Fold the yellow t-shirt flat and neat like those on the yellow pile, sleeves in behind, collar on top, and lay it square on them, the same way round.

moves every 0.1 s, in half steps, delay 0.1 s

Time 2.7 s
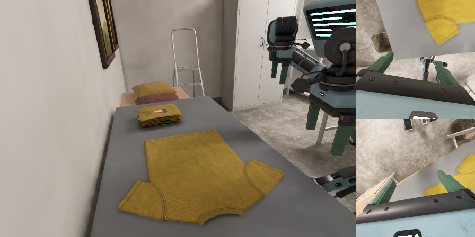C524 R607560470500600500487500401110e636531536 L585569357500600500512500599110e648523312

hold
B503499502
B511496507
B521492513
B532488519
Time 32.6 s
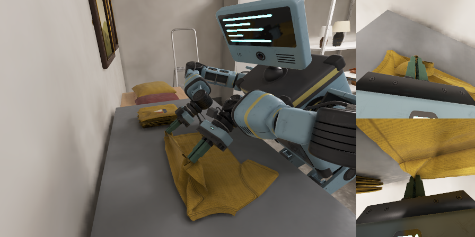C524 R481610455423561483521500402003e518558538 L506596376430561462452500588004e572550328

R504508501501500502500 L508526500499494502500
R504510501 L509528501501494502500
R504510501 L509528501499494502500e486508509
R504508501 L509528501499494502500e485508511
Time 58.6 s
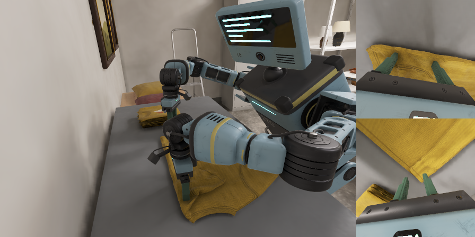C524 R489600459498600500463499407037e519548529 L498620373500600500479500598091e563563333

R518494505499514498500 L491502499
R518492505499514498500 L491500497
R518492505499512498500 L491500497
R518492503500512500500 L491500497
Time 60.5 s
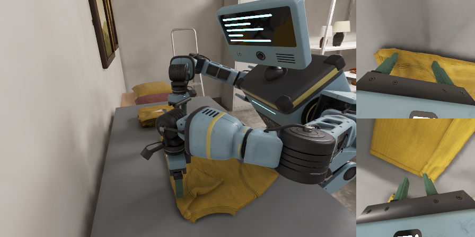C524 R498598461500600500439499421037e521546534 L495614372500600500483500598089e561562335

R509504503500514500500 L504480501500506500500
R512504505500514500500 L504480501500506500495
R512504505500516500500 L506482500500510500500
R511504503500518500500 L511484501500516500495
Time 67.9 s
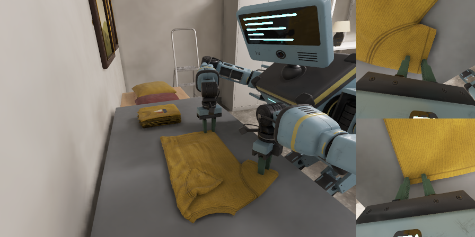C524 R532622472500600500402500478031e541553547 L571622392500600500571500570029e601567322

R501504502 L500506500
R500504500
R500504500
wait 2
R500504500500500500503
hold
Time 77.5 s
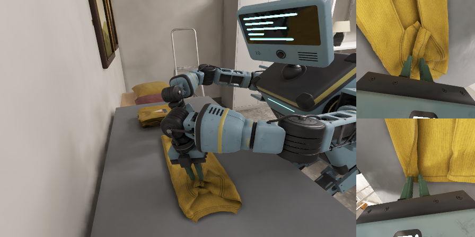C524 R509617468531595507407532480021e535559527 L511615378522597505594480473030e571565352

R499498498494500523506 L500498500496500516510
R501498498494500523500 L501498502496500516500e520486475
R502498499496500522506 L501500502496500516510
R502498499496500522500 L501498504496500516500
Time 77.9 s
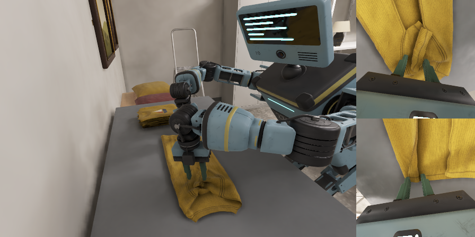C524 R509617468516599504404517479033e537556533 L511615379512599502596489473050e574563347

R503498497494500523507e508482520 L503498503498500515510
R503498497494500523500 L503498503499500517500
R501498498495500518500 L503498503498500513500
hold
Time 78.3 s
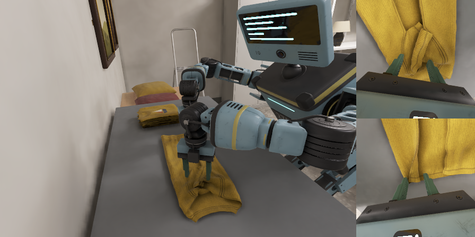C524 R510616467500600500402500478040e538553538 L511615380500600500596500473060e578562343

R500500500
hold
hold
hold
R498502501 L502504508501502502500
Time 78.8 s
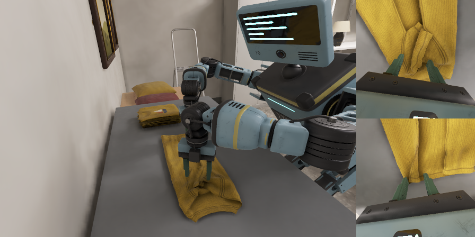C524 R510616467500600500402500478040e539553538 L511615380500600500596500473060e578562343

R498504501501500502500 L503506516499502504500
R498504501499500504500 L501506518499500504500
R498502499 L501506516499500504500
R498502499499502502500 L500506513499500504500
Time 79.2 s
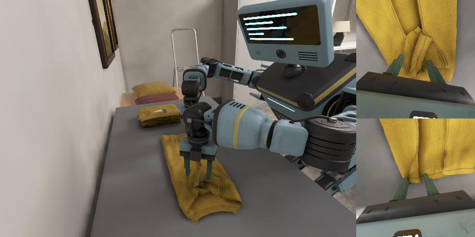C524 R510617467498600500402498478040e539553538 L512616383497600500596502473060e578562343

R498502499 L499504509499500504497
R496502501499500502500 L498502507499498504500
R496502499499500504497 L495502504499498504497
R494502500 L490502503
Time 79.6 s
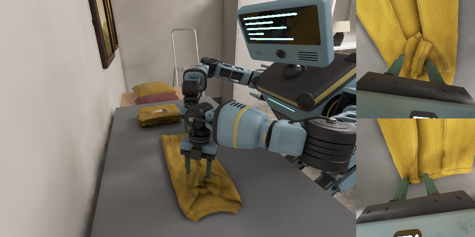C524 R509617467496600499402496479039e539553538 L511616385494600499596505474054e578562343

R493500498501500502500 L488502502501498502497
R491502499499500502500 L485502500499498502500
R491502497499500504500 L485502500499498502496
R491500497 L483502499499498502500
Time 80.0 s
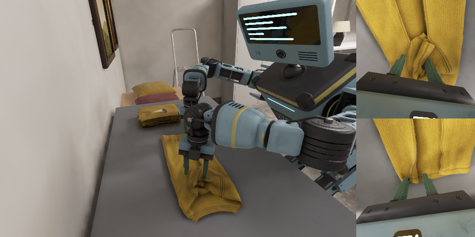C524 R507618467494600498402494479037e538553538 L509617385492600498596507475047e576563344

R491500497501500502497 L482500497499498504500
R489502499499500502500 L485500498
R491502499 L485500500501498502495
R491500499499500502500 L485500500501498502500
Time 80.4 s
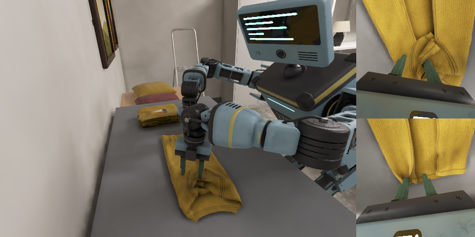C524 R505618466492600498403492479034e538553537 L505617384490600498597509476042e575563346

R491500499499500504500 L487500498501498502497
R491500499 L487502498499498502500
R491502499501500502497 L487502500499498502496
R491502499499500502500 L487502498501498502500
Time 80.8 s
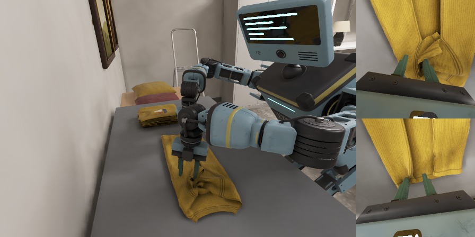C524 R503618466490599498403490479034e538554537 L502617384489599497597510477035e574564347

R491502499499500502500 L487500498501498502500
R491500497499500502500 L489500499
R491500497499500504500 L487500500499498502495e496496507
R491502499 L487502498e498492507
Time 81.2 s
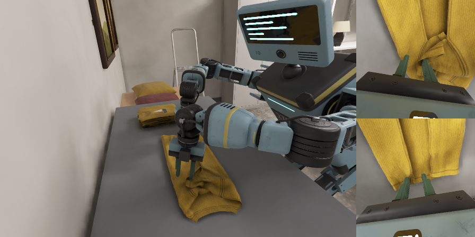C524 R501618465488599497403488479031e538554537 L500617384488599497597511479030e573564349

R493502498e501494496 L489500497501498502500e497496505
R496500499
R498498499501500502500
L500500500
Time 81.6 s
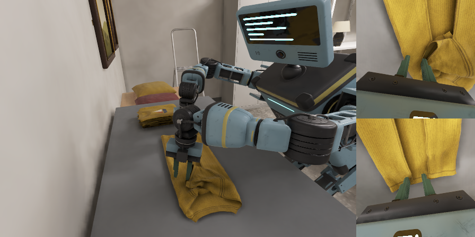C524 R500618465487599497403486479031e538553536 L498617383487599497597513480030e573563350

hold
hold
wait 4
R500492500 L501492498500500500496
R500484500 L502486493499500498493
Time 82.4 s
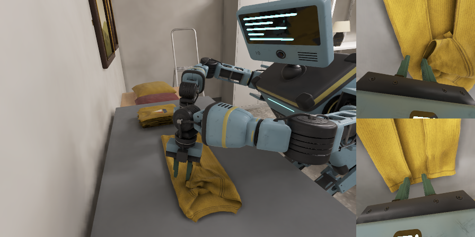C524 R500618465486599497403486479031e538553536 L498617383487599497597512480028e573563349

R502478499498502501500 L503484491501500498500
R502480501 L503488491501500496497
R502482501501502502500 L505490490
R502484501501502502500 L505494490501500498494
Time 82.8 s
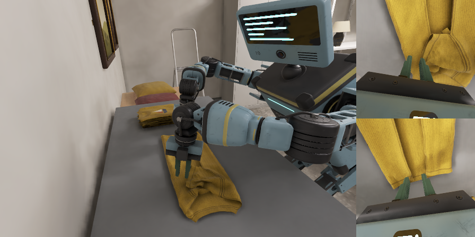C524 R500614465486599497403485480031e539551537 L498614381489599497597510480020e573562349

R502484499498504501500 L509498487501498498500
R502486499498504501500 L510500486501498496495
R502488501497512503500 L513500488501498496500
R504490501494520502500 L514500485501498496500
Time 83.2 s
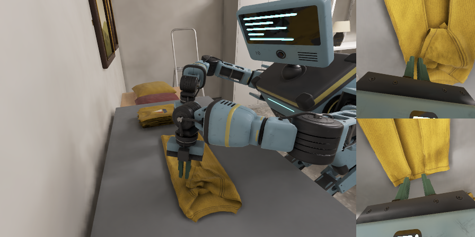C524 R501611465485599496403484484031e539549537 L500614379491600498598508481009e574562347

R507490502494524502500 L516502485
R507490502494524502500 L515502487501498498491
R509490501493522504500 L512502490501496496500
R511490503493522504503 L508502493
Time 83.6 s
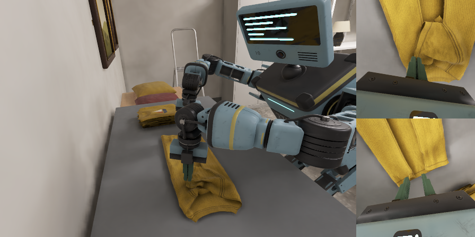C524 R502609466482598495402482502031e541548540 L504614376493600499598506482000e576562345

R514490504492524502500 L505508496501498496500
R514490504492524502500 L503512497501498496500
R516490504494524502500e509484510 L501516498501496496500
R518490505494524502500 L501516498501496496500
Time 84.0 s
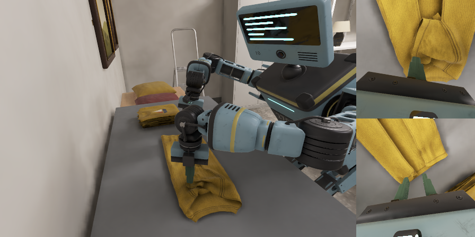C524 R505606466478597493404480520034e542546542 L505616375497600499599503484000e576563345

R520492504492524502500 L502516499501498496500
R521492506492522502503e505502515 L500512500501498496500
R521492506494522502500 L498508499501498498500
R523494508494524502500 L497504497
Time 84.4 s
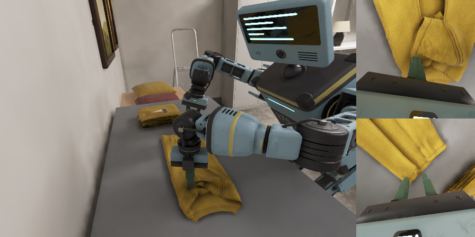C524 R510604468475596492410480539037e544545546 L505619374500600500599500487000e575565346

R525494507492524502500e504506513 L497502497
R527494506492524502500e501516516 L494498495
R528496508494524502500e503508516 L491498497
R528494508495524504500e504502513 L490500495
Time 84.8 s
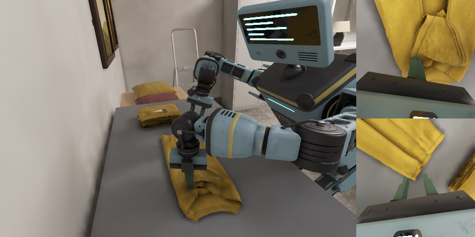C524 R515603469472596492418481554037e545546549 L504619374500600500599500487000e575565346

R530496508493522504500e504506511 L490502495
R530498510492522502503e502512512 L488500493
R531498512494524502500e502508512 L486500494
R530498510494522502500 L488500493
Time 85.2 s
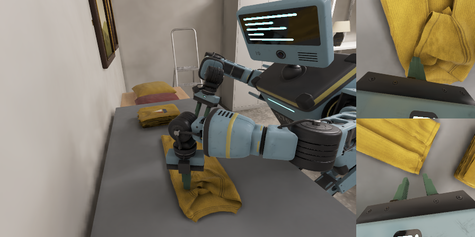C524 R521602471468594492430482569040e545548552 L501619372500600500599500487000e573565348

R520500504496514501500 L493502496
hold
hold
hold
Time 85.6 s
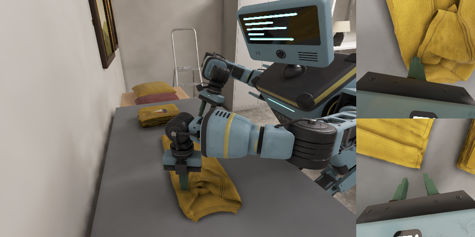C524 R525602472466594493436483575040e546548552 L500619372500600500599500487000e573566349

hold
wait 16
L500488500500498500510
L502476499500498500508
L502470499500498500500
